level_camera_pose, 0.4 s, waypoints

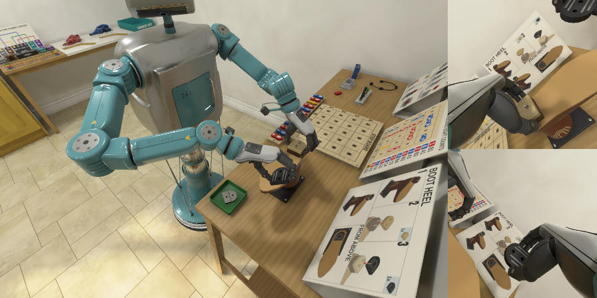R 126 453 352, 50 85 -18, 80 -53 -29, 46, tips 15 16 124, 21 77 126, 5 77 125. L 233 518 533, 0 100 -1, -75 0 67, 55, tips 15 -11 125, 21 -80 126, 4 -81 125. Base. Camera 730, -4 70 72, 100 6 0
R531613338550585482580447471046t500500500i500500500m500500500 L558630383500600499425500567055t500500500i500500500m500500500 B500500500

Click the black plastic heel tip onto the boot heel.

R532613339550585482580447471031t502532491i499479496m500487497 L559623384500600498426501567067t500505500i500493500m500494500
